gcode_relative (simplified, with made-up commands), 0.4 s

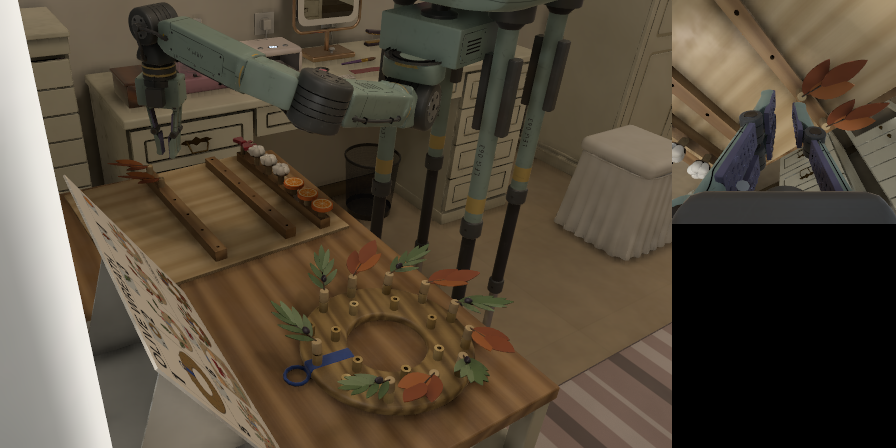R 656 -290 132, 0 1 -100, 62 -78 -1, 17. Base. Camera 1293 723 672, -65 -55 -52, -67 74 5

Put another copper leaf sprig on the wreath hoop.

G91 G1 X-0.1 Y-23.1 Z-18.1 A0.1 B0.1 C-13.1 S16.8
